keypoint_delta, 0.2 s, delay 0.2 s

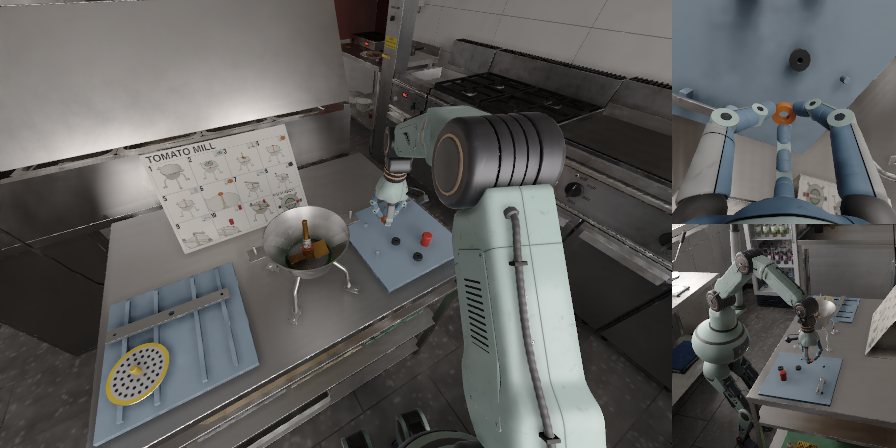R 157 552 571, 0 100 -1, -91 0 -42, 24, tips 0 -20 147, 17 10 147, -18 10 147. Base. Camera 632, 0 71 70, 100 0 0

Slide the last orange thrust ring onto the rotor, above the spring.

R467412475485499497515500503t500504498i494497498m505497498
